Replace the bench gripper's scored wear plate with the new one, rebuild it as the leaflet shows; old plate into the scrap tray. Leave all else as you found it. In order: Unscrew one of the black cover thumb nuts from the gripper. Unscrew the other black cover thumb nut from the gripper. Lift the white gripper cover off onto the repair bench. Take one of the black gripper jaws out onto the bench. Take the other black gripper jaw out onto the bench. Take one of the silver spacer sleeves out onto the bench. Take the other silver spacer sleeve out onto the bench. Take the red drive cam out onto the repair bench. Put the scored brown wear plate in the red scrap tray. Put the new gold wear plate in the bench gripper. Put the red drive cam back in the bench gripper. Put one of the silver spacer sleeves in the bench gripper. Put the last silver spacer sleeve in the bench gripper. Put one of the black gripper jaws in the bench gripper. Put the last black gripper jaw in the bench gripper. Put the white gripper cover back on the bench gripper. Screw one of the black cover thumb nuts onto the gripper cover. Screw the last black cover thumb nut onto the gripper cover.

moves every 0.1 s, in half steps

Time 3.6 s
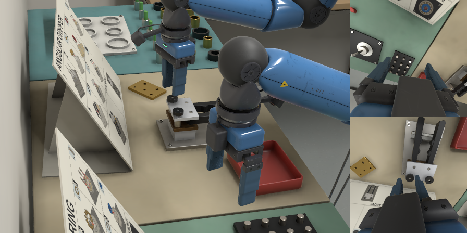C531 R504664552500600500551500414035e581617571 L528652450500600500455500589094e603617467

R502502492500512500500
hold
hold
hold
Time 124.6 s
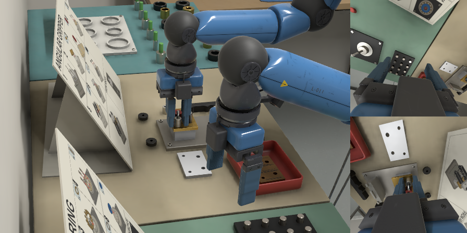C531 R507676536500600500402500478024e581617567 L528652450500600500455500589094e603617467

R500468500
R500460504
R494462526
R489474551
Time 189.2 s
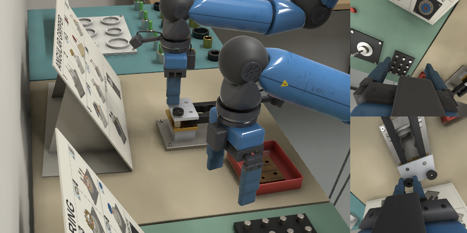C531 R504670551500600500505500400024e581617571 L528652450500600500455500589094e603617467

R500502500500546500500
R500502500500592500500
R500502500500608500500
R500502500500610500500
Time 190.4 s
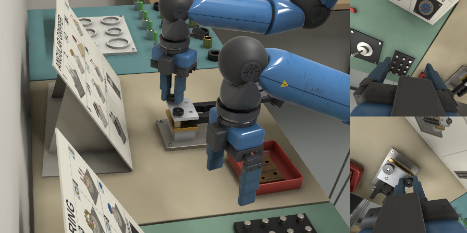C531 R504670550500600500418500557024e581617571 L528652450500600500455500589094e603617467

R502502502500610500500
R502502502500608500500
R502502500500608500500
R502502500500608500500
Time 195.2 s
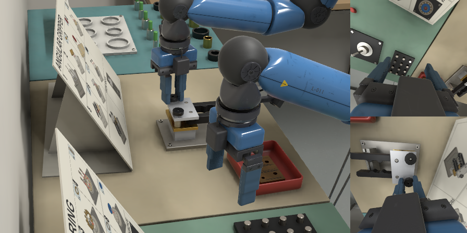C531 R504670551500600500411500455025e581617571 L528652450500600500455500589094e603617467

R500500500500500500500
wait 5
R500502500
hold
hold
R500502500500548500500
R500502500500594500500
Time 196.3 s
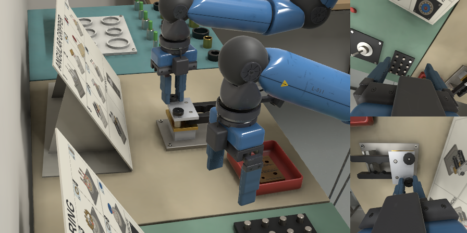C531 R504670551500600500409500459024e581617571 L528652450500600500455500589094e603617467

R500502500500610500500
R500502500500612500500
R500502500500612500500
R500502500500614500500
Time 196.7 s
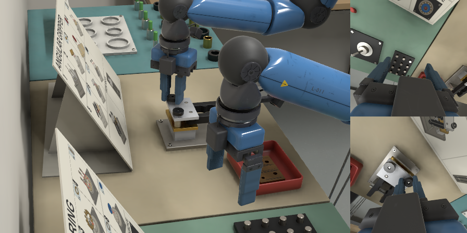C531 R504670551500600500413500550024e581617571 L528652450500600500455500589094e603617467

R500502500500612500500
R500502500500612500500
R500502500500612500500
R500502500502612500500
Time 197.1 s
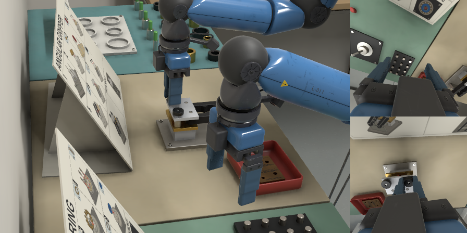C531 R504670551500600500481500598024e581617571 L528652450500600500455500589094e603617467

R500502500502612500500
R500502500500614500500
R500502500500612500500
R500502500500612500500
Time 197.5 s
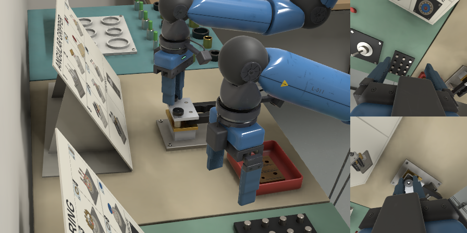C531 R504670551500600500553500585024e581617571 L528652450500600500455500589094e603617467

R500502500500612500500
R500502500500612500500
R500502500500612500500
R500502500500612500500
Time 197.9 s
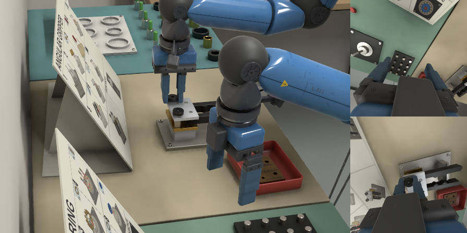C531 R504670551500600500600500504024e581617571 L528652450500600500455500589094e603617467

R500502500500612500500
R500502500500612500500
R500502500500612500500
R500502500500604500515
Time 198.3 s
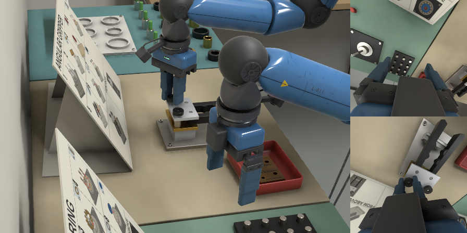C531 R504670551500600500569500427024e581617571 L528652450500600500455500589094e603617467

R500502500500564500511
R500502500500522500500
hold
hold
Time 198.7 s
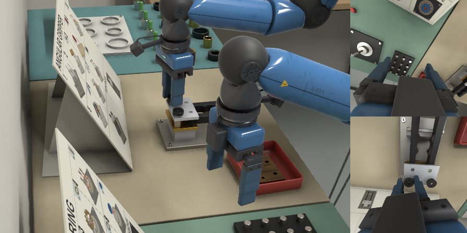C531 R504670551500600500545500411031e581617571 L528652450500600500455500589094e603617467

hold
R500498500500492500500
R500498500500452500500
R500498500500410500500
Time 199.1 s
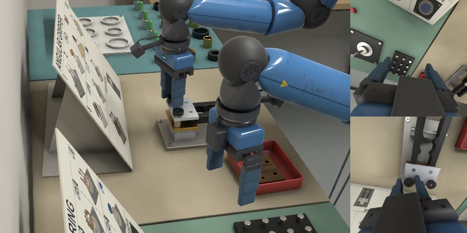C531 R504670551500600500552500415035e581617571 L528652450500600500455500589094e603617467

R500500500500394500500
R500500500500390500500
R500500500500388500500
R500498500500390500500
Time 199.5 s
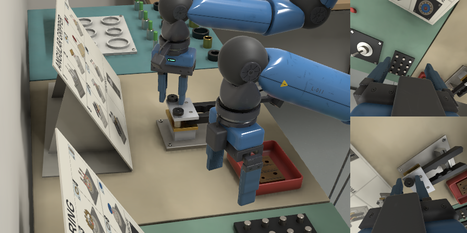C531 R504670551500600500600500491035e581617571 L528652450500600500455500589094e603617467

R500498500500390500500
R500500500500388500500
R502500500500388500500
R502500500500390500500
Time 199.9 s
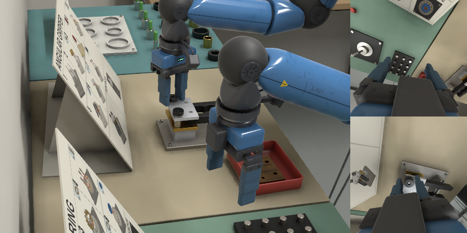C531 R504670551500600500572500569035e581617571 L528652450500600500455500589094e603617467

R500500500500390500500
R500500500500390500500
R500498500500390500500
R500498500500388500500
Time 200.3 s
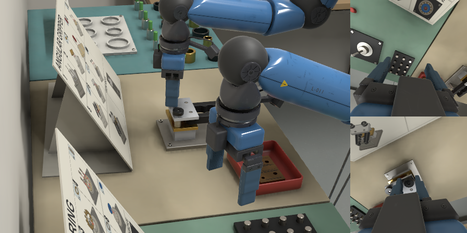C531 R504670551500600500496500600035e581617571 L528652450500600500455500589094e603617467

R500500500500388500500
R500500500500390500500
R500500500500390500500
R502498500500388500500
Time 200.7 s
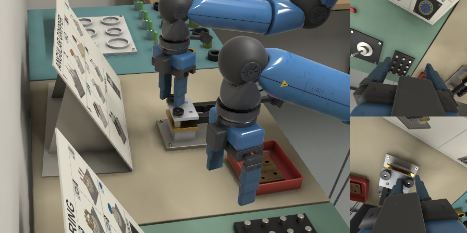C531 R504670550500600500429500570035e581617571 L528652450500600500455500589094e603617467

R502498500500388500500
R500500500500390500500
R500500500500390500500
R500500500500396500465
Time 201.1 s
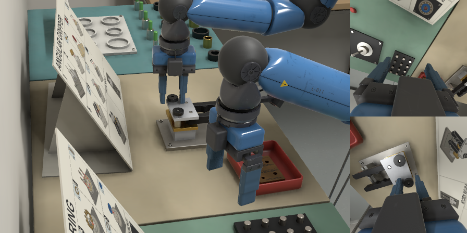C531 R504670550500600500400500492035e581617571 L528652450500600500455500589094e603617467

R500500500500436500500
hold
hold
R500498500500500502500
